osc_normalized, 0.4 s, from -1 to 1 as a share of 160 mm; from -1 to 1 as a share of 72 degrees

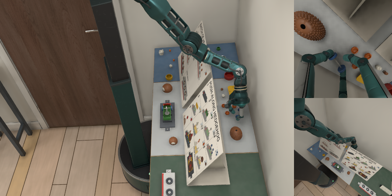R 414 -333 36, -9 6 -99, 9 99 5, 42, tips 0 -38 153, 7 4 153, -36 21 153. Base. Camera -123 -1356 1417, 7 68 -73, 97 -23 -12

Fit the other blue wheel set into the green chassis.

[-0.006, 0.007, 0.499, -0.019, -0.013, 0.000, 0.63, 0.000, 0.000, 0.000, 0.000, 0.000, 0.000, 0.000, 0.000, 0.000, 0.000, 0.000, 0.000]
